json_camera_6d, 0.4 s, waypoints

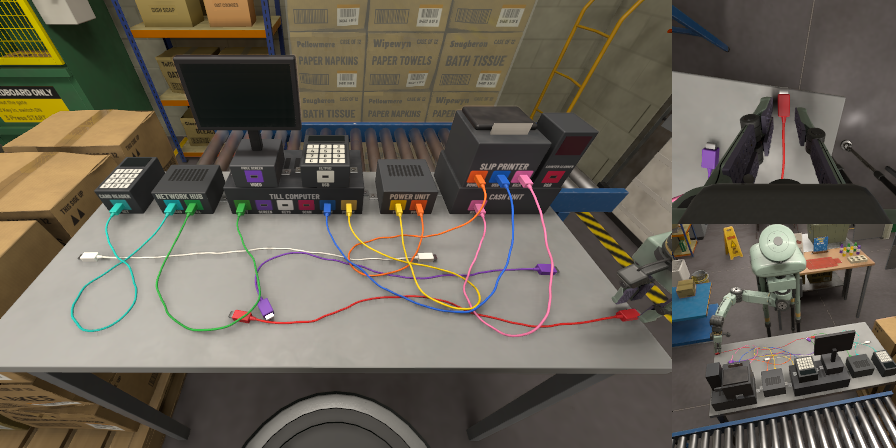R 524 138 493, 25 66 71, 14 70 -70, 26. Base. Head 0 45. Camera 496, 0 -71 -71
{"arm": {"position": [0.524, 0.138, 0.493], "rotation": [0.957, -0.276, -0.086, 0.139, 0.701, -0.700], "gripper": 0.026}, "base": [0.000, 0.000, 0.000], "head": [0.000, 0.785]}

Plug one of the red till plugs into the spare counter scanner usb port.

{"arm": {"position": [0.523, 0.155, 0.511], "rotation": [0.956, -0.280, -0.082, 0.145, 0.700, -0.699], "gripper": 0.000}, "base": [0.000, 0.000, 0.000], "head": [0.001, 0.785]}
